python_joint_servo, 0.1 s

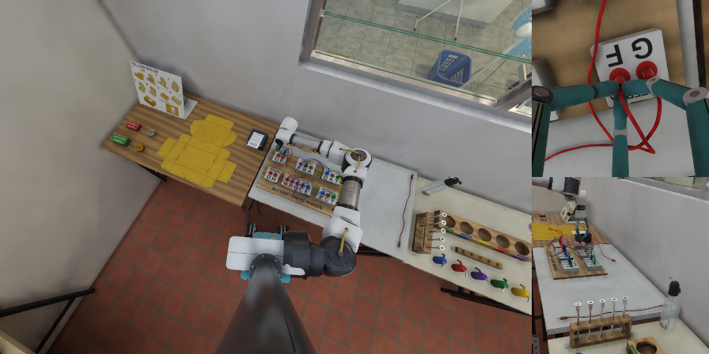R joints 81 25 -101 89 81 -75 39, 614 -70 93, 1 0 -100, 89 45 0, 3, tips 0 -8 200, 7 4 199, -6 4 200. Torso joints 462. Base. Camera 35 -2 1159, 36 3 -93, 8 -100 0
arm.servo_j([1.411, 0.437, -1.769, 1.546, 1.411, -1.304, 0.677])
arm.gripper.move(0.003)
arm.move_thumb(0.000, -0.008, 0.200)
arm.move_index(0.007, 0.004, 0.199)
arm.move_middle(-0.006, 0.004, 0.200)
torso.move(0.462)
base.move(0.000, 0.000, 0.000)

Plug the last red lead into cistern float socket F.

arm.servo_j([1.395, 0.432, -1.775, 1.533, 1.401, -1.292, 0.674])
arm.gripper.move(0.000)
arm.move_thumb(0.000, -0.001, 0.197)
arm.move_index(0.004, -0.001, 0.198)
arm.move_middle(-0.004, -0.002, 0.199)
